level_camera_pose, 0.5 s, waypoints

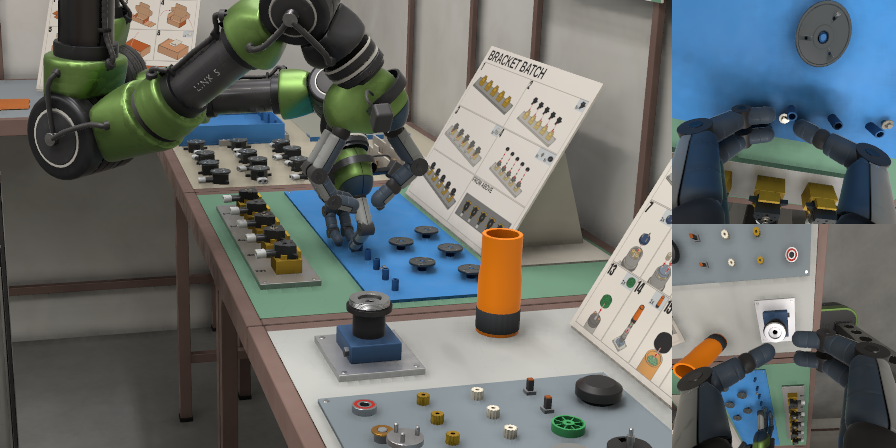R 35 321 1157, 0 100 0, -96 0 -27, 17, tips 0 -17 129, 12 16 130, -12 16 131. L 29 503 1597, 0 100 0, 38 0 -93, 17, tips 0 18 130, 12 -17 130, -12 -17 131. Base. Camera 1311, 0 28 96, 100 -2 0
R509580539500600500404500473017t500500500i500500500m500500500 L507626649500600500538500407017t500500500i500500500m500500500 B500500500

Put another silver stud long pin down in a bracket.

Ri500499501 L507626649500600500538500407005t500493500i500507500m500507500
